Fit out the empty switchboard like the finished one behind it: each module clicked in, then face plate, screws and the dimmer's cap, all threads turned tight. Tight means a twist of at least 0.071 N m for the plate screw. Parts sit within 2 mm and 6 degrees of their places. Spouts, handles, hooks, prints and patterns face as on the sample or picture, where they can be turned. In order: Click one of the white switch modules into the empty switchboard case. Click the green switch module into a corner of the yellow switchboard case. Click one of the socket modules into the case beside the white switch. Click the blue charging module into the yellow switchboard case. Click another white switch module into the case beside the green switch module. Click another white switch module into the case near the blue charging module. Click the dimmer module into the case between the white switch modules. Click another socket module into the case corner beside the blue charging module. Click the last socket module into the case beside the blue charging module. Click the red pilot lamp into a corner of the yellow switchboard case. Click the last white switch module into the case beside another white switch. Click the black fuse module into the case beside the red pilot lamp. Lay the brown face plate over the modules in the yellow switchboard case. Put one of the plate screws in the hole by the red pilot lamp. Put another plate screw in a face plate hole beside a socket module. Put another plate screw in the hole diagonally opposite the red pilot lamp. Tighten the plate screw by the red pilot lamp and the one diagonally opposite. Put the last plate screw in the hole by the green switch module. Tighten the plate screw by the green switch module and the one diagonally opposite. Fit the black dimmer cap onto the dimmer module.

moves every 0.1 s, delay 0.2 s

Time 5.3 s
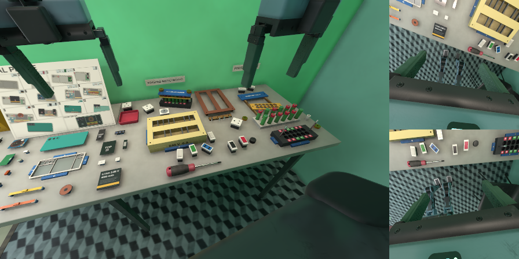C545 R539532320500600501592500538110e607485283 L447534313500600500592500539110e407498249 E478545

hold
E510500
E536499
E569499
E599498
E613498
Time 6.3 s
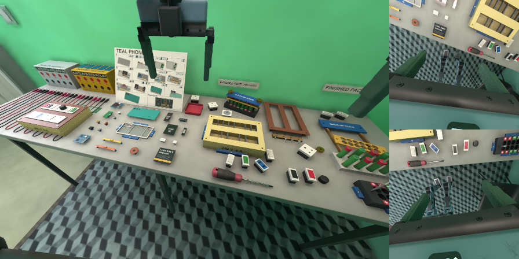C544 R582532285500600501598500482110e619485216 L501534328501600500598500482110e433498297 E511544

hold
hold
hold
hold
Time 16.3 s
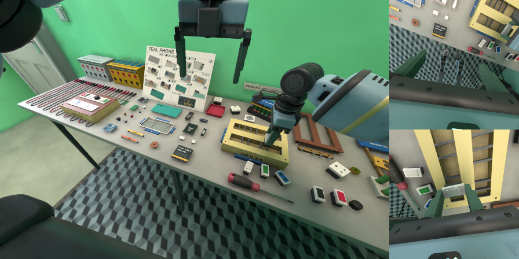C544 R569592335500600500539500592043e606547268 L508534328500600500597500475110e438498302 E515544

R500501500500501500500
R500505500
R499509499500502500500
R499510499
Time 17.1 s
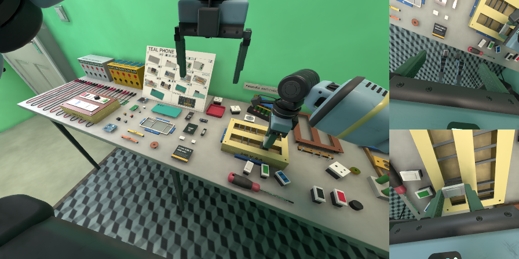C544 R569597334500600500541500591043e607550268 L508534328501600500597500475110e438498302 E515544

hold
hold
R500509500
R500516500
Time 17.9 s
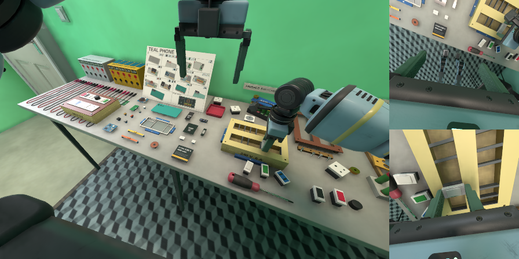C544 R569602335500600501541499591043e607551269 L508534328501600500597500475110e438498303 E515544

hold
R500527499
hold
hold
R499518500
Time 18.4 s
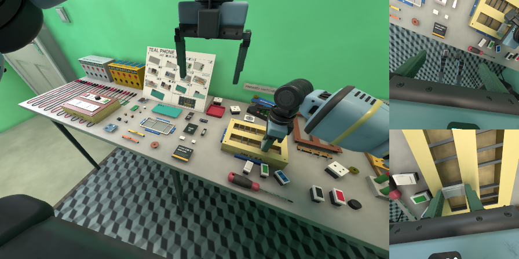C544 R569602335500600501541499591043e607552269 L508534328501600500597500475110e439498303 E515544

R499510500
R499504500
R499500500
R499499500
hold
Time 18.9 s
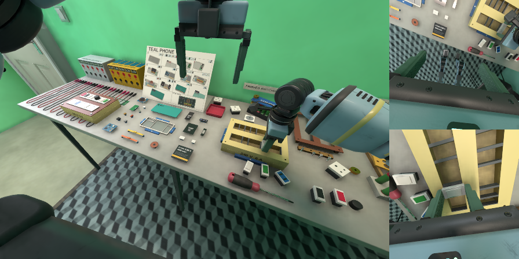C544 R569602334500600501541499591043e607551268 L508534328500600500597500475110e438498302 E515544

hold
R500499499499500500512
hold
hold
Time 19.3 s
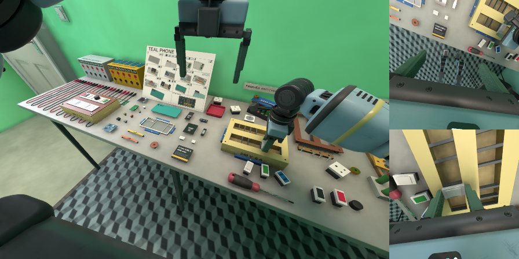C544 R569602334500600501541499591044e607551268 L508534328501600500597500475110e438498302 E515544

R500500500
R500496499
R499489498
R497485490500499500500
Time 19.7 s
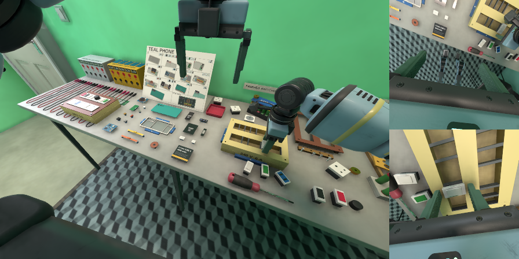C544 R568601334500600500541500591055e607551268 L508534328500600500597500475110e438498302 E515544

R494486478500498500500
R491492468500496500500e517496487
R489498462500495500500
R490504463499495500500
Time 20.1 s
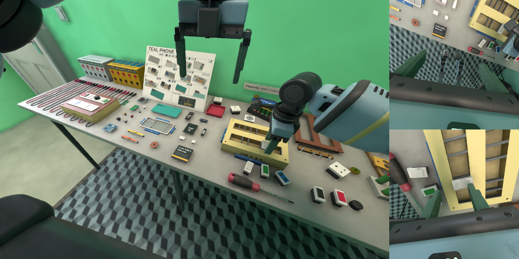C544 R566595326500600501538499592055e611549264 L508534328501600500597499475110e438498302 E515544

R491509470499496500500
R494511480
R497511490499499501500
R499508497
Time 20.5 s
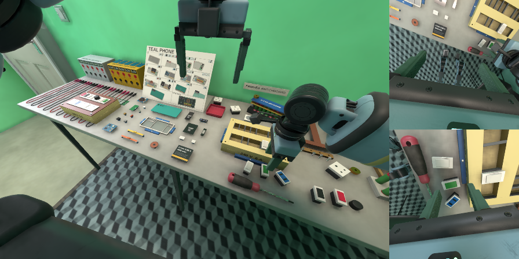C544 R562598313501600501533499594055e616551260 L508534328501600500597499475110e438498302 E515544

hold
hold
hold
R501506501500501500495
R502512501500502500500
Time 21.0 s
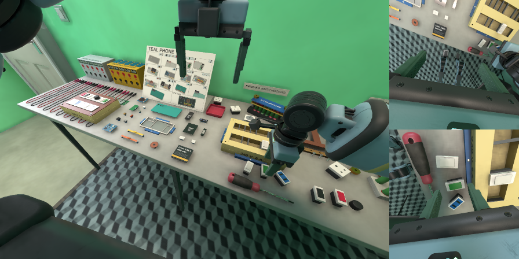C544 R562600312500600500533500595055e617552259 L508534328501600500597500475110e438498302 E515544

R502516501
R502516501
R501513500
R500509500
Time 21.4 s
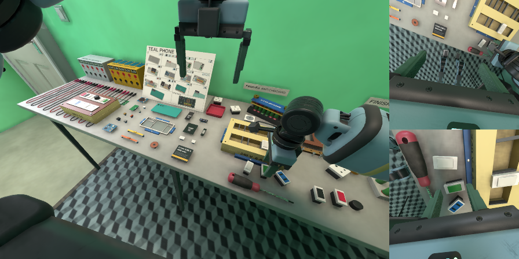C544 R563605313500600500534500594050e617555259 L508534328501600500597500475110e438498302 E515544

R500505500
hold
hold
hold
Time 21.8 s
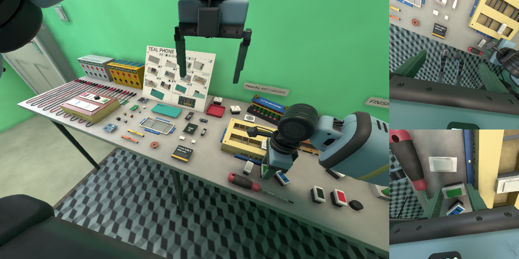C544 R563608313500600500534500594050e617556259 L508534328501600500597500475110e438498302 E515544

R500500500500500500460
R500500500500500500460
R500500500500500500460
R500500500500500500490
R500495500500500500490
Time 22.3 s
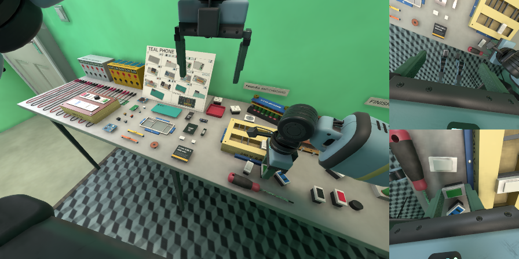C544 R563608313500600500534500594043e617556258 L508534328501600500597500475110e438498302 E515544

R500486500500500500490e501490501
R501475501
R502467503500501500500
R508466511
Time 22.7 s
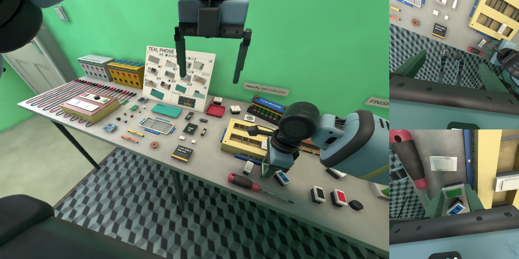C544 R563604313500600500534500594043e617553259 L508534328500600500597500475110e438498302 E515544

R516473523500502499500
R524483534
R530491544500502500500
R533496547501502500500e485492513
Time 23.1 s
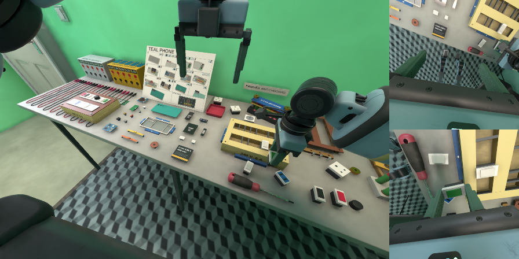C544 R568592320500600500536500593043e615547262 L508534328500600500597500475110e438498302 E515544

R531497545501502499500e481490515
R527499539501502499500
R521503531
R515506522501501499500
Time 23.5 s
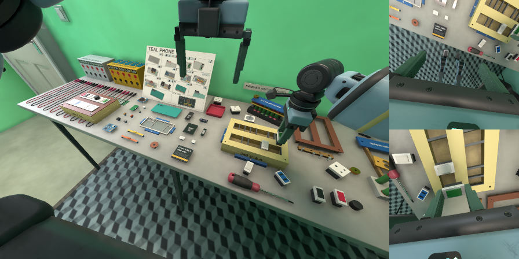C544 R581590338500600499539501592043e607544268 L508534328500600500597500475110e438498302 E515544

R508508511
R503507504
R501504501
hold
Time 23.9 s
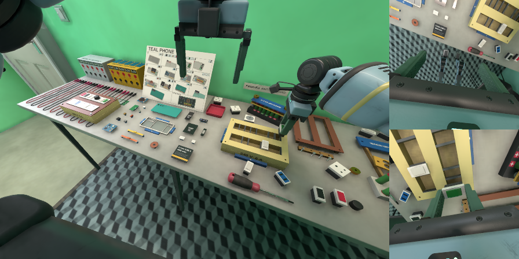C544 R587592346500600500540500592043e602545271 L508534328500600500597500475110e438498302 E515544

hold
hold
R499507500500501500500
R498513500
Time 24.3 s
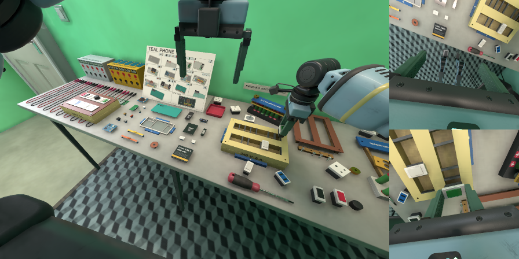C544 R587593346500600500540500592043e602545271 L508534328501600500597500475110e438498302 E515544

R498515500
R499512499
hold
R500502500
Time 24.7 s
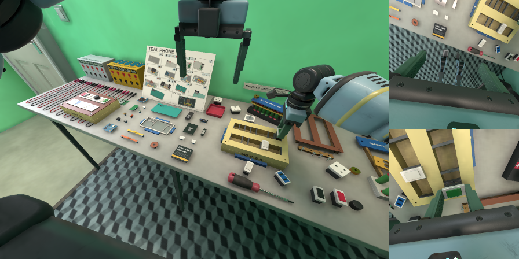C544 R586598346501600500541500591043e602548271 L508534328501600500597500475110e438498302 E515544

R500501500500500501500
hold
R500503500
R500509500
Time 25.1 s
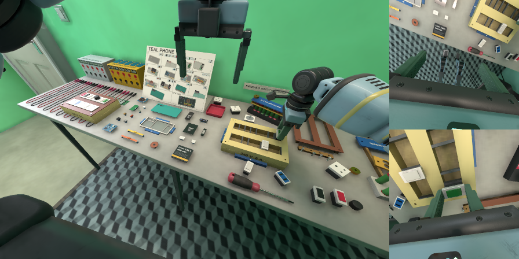C544 R586598346500600500541500591043e602548271 L508534328501600500597500475110e438498302 E515544

R500516500
R499522500
R499525500
R499528500
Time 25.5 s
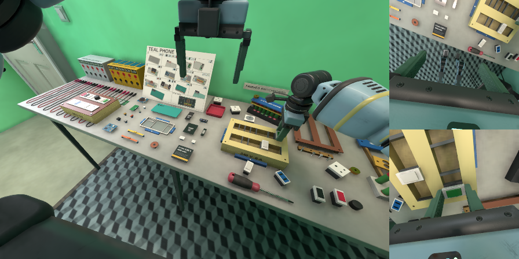C544 R586601346500600501541499591043e603550271 L508534328501600500597500475110e438498302 E515544

R499527500
R499528500
hold
hold
R499519500
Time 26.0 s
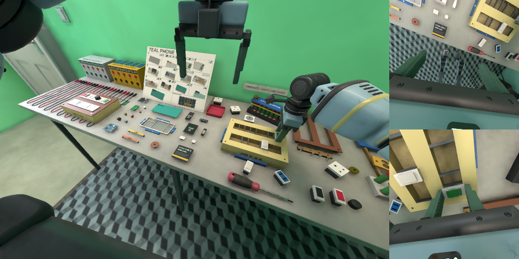C544 R587602347500600502541499591043e602551272 L508534328501600500597499475110e439498303 E515544

R499511500e501500499
R499505500
R499500500
R499499500
hold
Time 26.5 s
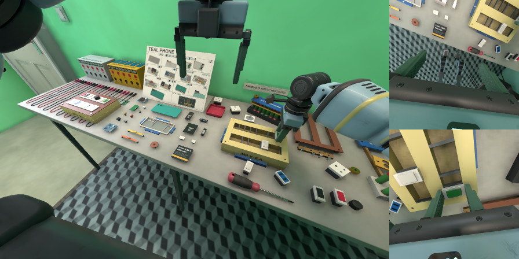C544 R586602346500600501541499591043e603549271 L508534328500600500597500475110e438498302 E515544

hold
R499499500499500500512
hold
hold
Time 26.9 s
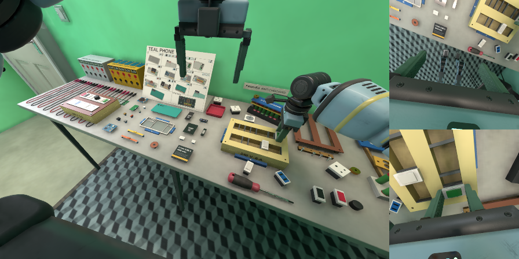C544 R586602346500600501541499591052e603549271 L508534328501600500597500475110e438498302 E515544

hold
R501496499
R502488498
R509484493500495500500
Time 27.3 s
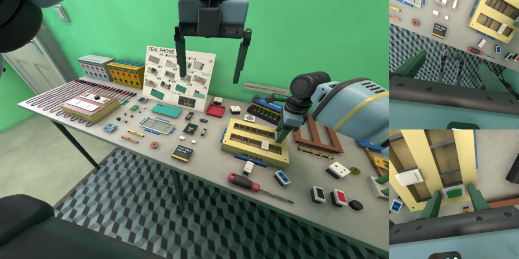C544 R586601346500600500541499591055e603549271 L508534328500600500597500475110e438498302 E515544

R518487485500488500500
R529493477499481500500
R538499470499476500500
R543505465499473500500
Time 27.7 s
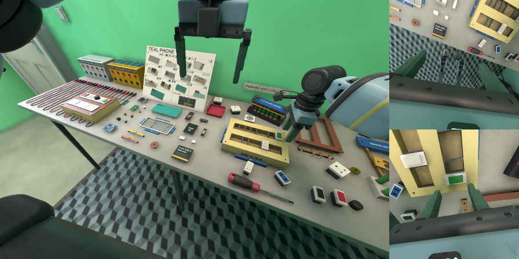C544 R594595340500600500525499597055e611547265 L508534328501600500597499475110e438498302 E515544

R544507464500471501500e536502461
R542508466500472501500e530501464
R539507468499475500500e524501467
R532506473499478500500e519500470
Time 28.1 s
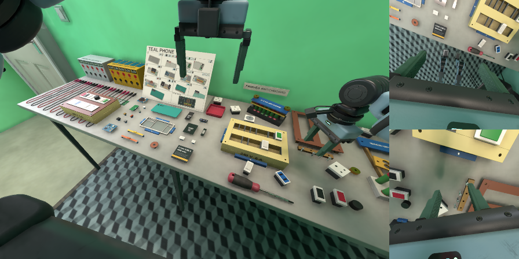C544 R612598325500600501484499599055e626548249 L508534328501600500597499475110e438498302 E515544

R527505478500482500500
R519503485500488500500
R512502490500493500500
R506501495
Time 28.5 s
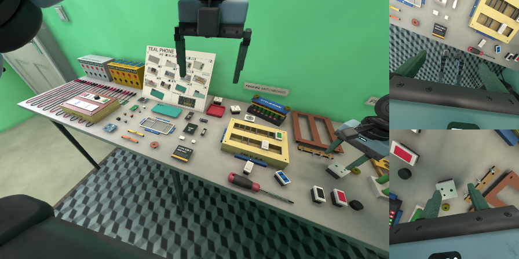C544 R624600315500600501458499591055e632548239 L508534328501600500597499475110e438498302 E515544

R503501498
hold
hold
hold
R502506499500501500500
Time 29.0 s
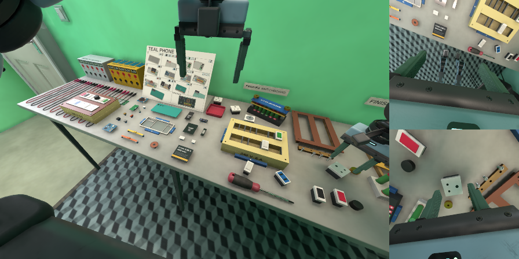C544 R626600313500600501456499590055e633548237 L508534328501600500597500475110e438498302 E515544

R504512499500503500500
R504517498500503500500
R502517499500503500500
R501513500
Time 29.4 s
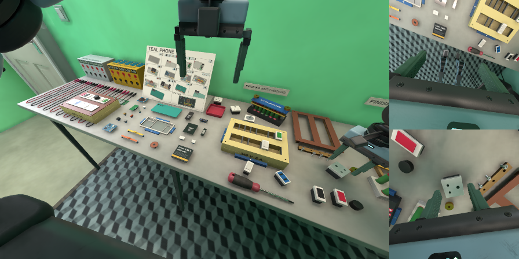C544 R627604313500600501459499591055e633550236 L508534328501600500597500475110e438498302 E515544

R500508500
R500504500
hold
hold
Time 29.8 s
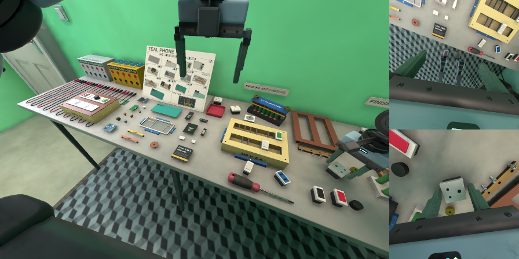C544 R627608313500600501460499592055e633552236 L508534328501600500597500475110e438498302 E515544

hold
R500500500500500500460
R500500500500500500460
R500500500500500500460
R500500500500500500490
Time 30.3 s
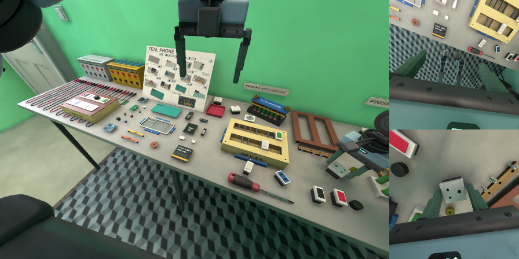C544 R627608313500600501460499592044e633552236 L508534328501600500597500475110e438498302 E515544

R500494500500500500490
R500484500500500500490
R496474501500504500500
R487468504500511500500
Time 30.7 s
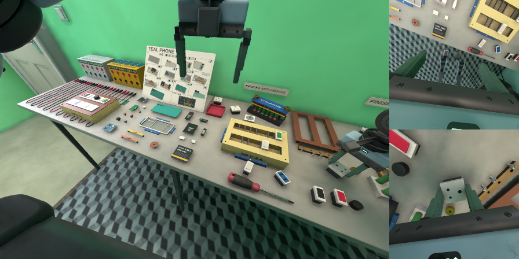C544 R627605313500600501460499592043e633551236 L508534328500600500597500475110e438498302 E515544

R472471510499517500500
R456480516499522500500e488490522
R445488519500525500500
R440491521500526500500
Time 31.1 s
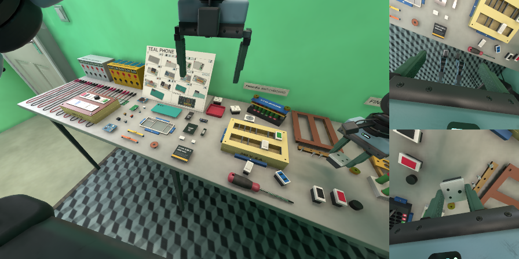C544 R616594317500600500483500599043e630547242 L508534328500600500597500475110e438498302 E515544

R440493520500526500500
R443494520500525500500
R450496518501522500500e474497529
R458498514501518500500e478496522
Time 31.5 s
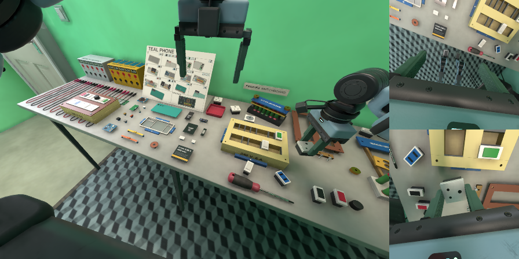C544 R590591326500600500521500598043e620546256 L508534328500600500597500475110e438498302 E515544

R471502509500513500500
R485508505500507501500
R495508502
R499504501
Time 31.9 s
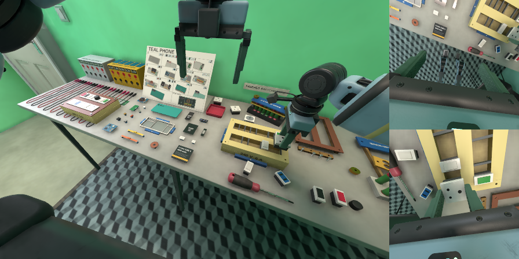C544 R577592331500600500540500592043e613546263 L508534328500600500597500475110e438498302 E515544

R500500500500500500500
hold
hold
R500507500
R500513500
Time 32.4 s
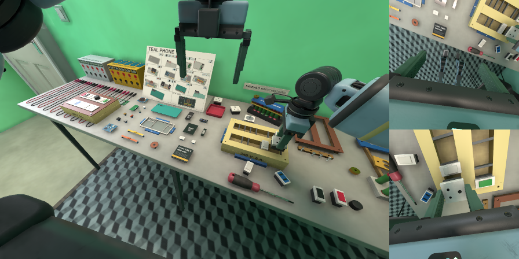C544 R577593331500600500540500591043e613547264 L508534328501600500597500475110e438498302 E515544

R500514500
R500511501
R500506500
hold
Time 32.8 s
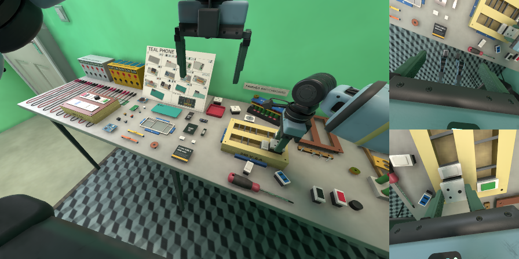C544 R577598331500600500540500591043e613549263 L508534328500600500597500475110e438498302 E515544

hold
R500507500
R500515500
R500519500
